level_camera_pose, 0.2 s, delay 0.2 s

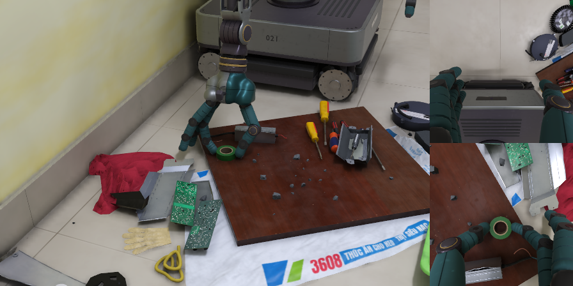R 8 913 1464, -10 94 -32, -95 0 31, 56, tips 0 -45 232, 37 124 232, 0 38 235, -37 124 232. L 684 625 1959, 0 100 0, -39 0 -92, 202, tips 0 120 232, 37 -117 234, 0 -117 234, -37 -117 234. Camera 963, -1 52 85, 100 3 0
R502728616490594468405500531056t500500500i500500500m500500500r500500500 L671656740500600500461500408202t500500500i500500500m500500500r500500500

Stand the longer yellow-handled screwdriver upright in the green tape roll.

R502728616490594468405500531066t500493500i500508497m500508500r500507497
